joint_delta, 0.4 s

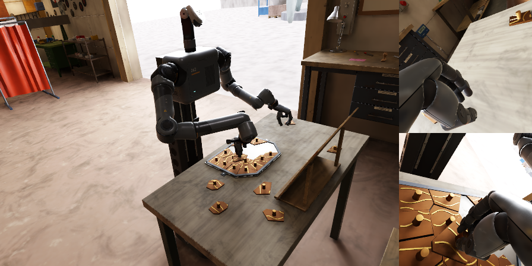R joints 39 42 -57 106 95 -82 -81, 385 -45 77, -5 5 -100, -77 63 7, 3, tips 16 34 124, 24 56 125, 6 51 124, -13 42 57. L joints -26 37 -13 124 -12 -74 77, 398 389 72, 5 4 -100, -67 -74 -6, 20, tips 17 -28 124, 25 -65 125, 6 -65 125, -13 -40 66. Torso joints 790. Base. Camera 1073 -907 802, -66 58 -47, 70 71 -10

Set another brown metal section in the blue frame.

R568343387480474415432497t502516495i499490496m500495497r500500500 L396571649454631667434499t500500500i500500500m500500499r500500500 B500500500
